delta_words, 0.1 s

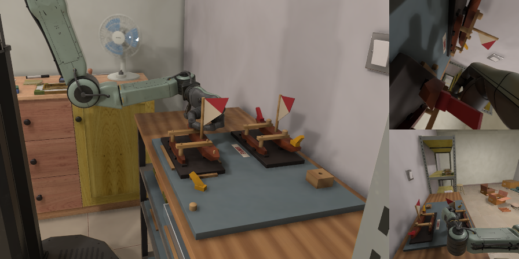R 33 347 903, -28 26 -92, 95 -6 -30, 0, tips 23 43 129, 25 65 131, 8 55 75, -13 52 68. Camera 1293, 1 36 93, 100 -3 0

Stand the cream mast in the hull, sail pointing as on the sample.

R down 4 tipaway 0 open 1t501505498i501495497m500500500r500500500
